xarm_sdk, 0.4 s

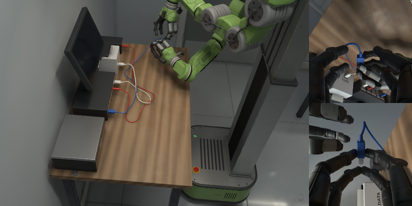R 448 -171 118, 65 -76 1, 0 -2 -100, 7, tips 18 -10 146, 18 13 146, -18 6 146, -18 -4 146. L 410 -216 150, 17 17 -97, -71 70 0, 42, tips 18 29 146, 18 -29 147, -18 -29 147, -18 29 146. Base. Camera 419 1145 1086, 0 -69 -73, -100 -7 6
right.set_servo_cartesian([447.5, -171.1, 118.0, -89.2, -0.5, -139.4])
right.set_gripper_position(50)
right.move_thumb(18.1, -10.3, 146.0)
right.move_index(18.4, 13.2, 145.9)
right.move_middle(-18.4, 6.4, 145.8)
right.move_ring(-18.4, -4.1, 145.8)
left.set_servo_cartesian([409.9, -216.1, 149.8, -180.0, 13.9, -134.7])
left.set_gripper_position(285)
left.move_thumb(18.4, 29.0, 146.4)
left.move_index(18.4, -29.3, 146.6)
left.move_middle(-18.4, -29.2, 146.6)
left.move_ring(-18.4, 29.1, 146.4)
base.move(0.0, 0.0, 0.0)

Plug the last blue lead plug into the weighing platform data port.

right.set_servo_cartesian([448.3, -171.0, 118.2, -89.2, -0.5, -139.4])
right.set_gripper_position(0)
right.move_thumb(18.1, 2.5, 140.2)
right.move_index(19.4, -5.8, 137.9)
right.move_middle(-18.4, -12.1, 136.5)
right.move_ring(-18.4, 14.1, 136.4)
left.set_servo_cartesian([411.9, -215.0, 144.1, -180.0, 13.9, -134.7])
left.set_gripper_position(241)
left.move_thumb(18.4, 24.0, 146.4)
left.move_index(18.4, -24.4, 146.6)
left.move_middle(-18.4, -24.2, 146.6)
left.move_ring(-18.4, 24.1, 146.4)
base.move(-0.1, 0.0, 0.0)
